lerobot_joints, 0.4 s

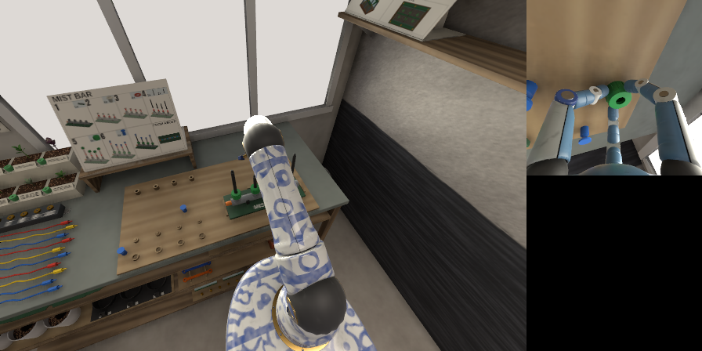R joints -2 58 -16 72 16 32 3, 710 -104 790, 31 -11 -94, 88 -33 33, 32, tips 0 -18 145, 24 11 146, -25 12 146. Torso joints 493. Base. Camera 14 125 1514, 62 -22 -75, -34 -94 0
{"j1.pos": -1.6, "j2.pos": 58.4, "j3.pos": -16.0, "j4.pos": 72.1, "j5.pos": 16.3, "j6.pos": 32.4, "j7.pos": 3.4, "grip.pos": 23, "thumb_x.pos": 0.0, "thumb_y.pos": -17.9, "thumb_z.pos": 144.7, "index_x.pos": 24.3, "index_y.pos": 10.9, "index_z.pos": 146.4, "middle_x.pos": -25.3, "middle_y.pos": 12.3, "middle_z.pos": 146.3, "t1.pos": 492.7, "forward.pos": 0.0, "left.pos": 0.0, "turn_left.pos": 0.0}

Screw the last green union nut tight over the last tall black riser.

{"j1.pos": -1.7, "j2.pos": 57.6, "j3.pos": -16.2, "j4.pos": 72.1, "j5.pos": 16.1, "j6.pos": 33.2, "j7.pos": 3.5, "grip.pos": 11, "thumb_x.pos": 0.0, "thumb_y.pos": -11.5, "thumb_z.pos": 141.2, "index_x.pos": 6.0, "index_y.pos": 3.0, "index_z.pos": 138.7, "middle_x.pos": -8.0, "middle_y.pos": 4.3, "middle_z.pos": 138.8, "t1.pos": 492.7, "forward.pos": 0.0, "left.pos": 0.0, "turn_left.pos": 0.0}
